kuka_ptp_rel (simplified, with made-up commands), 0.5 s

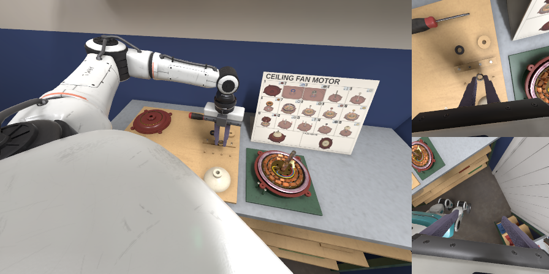R joints 18 132 13 105 -40 107 -159, 272 -379 430, 0 0 -100, 0 -100 0, 128. L joints 96 64 -106 105 89 -78 74, 439 335 70, 0 0 -100, 55 -83 0, 22. Torso joints 355. Base. Head 49 46. Camera 122 61 525, 45 53 -72, 76 -65 0

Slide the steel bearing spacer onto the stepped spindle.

R: PTP_REL {A1 0.12, A2 -0.10, A3 -0.11, A4 0.29, A5 -0.07, A6 -0.15, A7 0.12}
L: PTP_REL {A1 6.03, A2 -14.42, A3 4.05, A4 -4.22, A5 7.36, A6 -6.76, A7 9.45}
L: GRIP(0.3)
SET_torso({t1 1.4})
